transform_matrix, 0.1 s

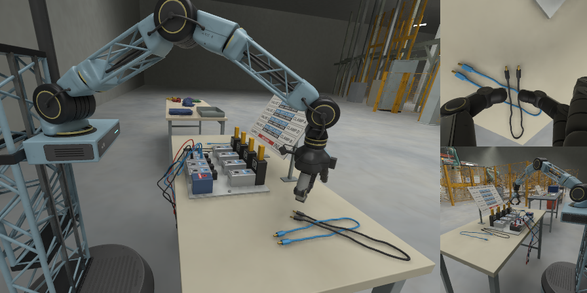R 842 -347 960, 8 7 -99, 78 61 10, 18, tips 0 -23 158, 30 120 161, 0 18 159, -30 120 161. Base. Camera 417 -839 1309, 24 92 -32, 97 -23 5
matrix: -0.618 0.782 0.080 0.842 0.786 0.615 0.065 -0.347 0.002 0.103 -0.995 0.960; gripper: 0.018; thumb: 0.000 -0.023 0.158; index: 0.030 0.120 0.161; middle: 0.000 0.018 0.159; ring: -0.030 0.120 0.161
base: 0.000 0.000 0.000

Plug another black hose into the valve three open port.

matrix: -0.624 0.777 0.081 0.841 0.781 0.620 0.070 -0.347 0.004 0.107 -0.994 0.954; gripper: 0.017; thumb: 0.000 -0.021 0.158; index: 0.030 0.125 0.157; middle: 0.000 0.020 0.160; ring: -0.030 0.124 0.157
